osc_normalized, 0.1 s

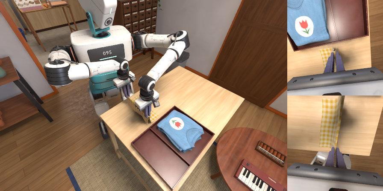R 247 60 852, -2 5 -100, 25 -97 -6, 7. L 451 115 852, -2 5 -100, 25 -97 -5, 8. Base. Camera 866 -103 1504, -63 29 -72, 41 91 1

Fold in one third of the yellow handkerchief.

[-0.008, 0.025, 0.014, 0.005, -0.005, 0.000, 0.90, -0.008, 0.023, 0.014, 0.001, 0.004, 0.000, 0.89, 0.000, 0.000, 0.000]
